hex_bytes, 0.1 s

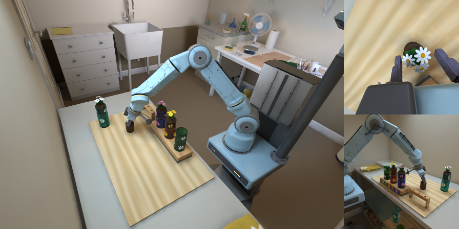R -193 676 751, -36 93 3, 9 0 100, 64. Base. Camera 762, 4 62 78, 100 -6 0

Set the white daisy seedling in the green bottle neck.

8008018258008008001D8800800800
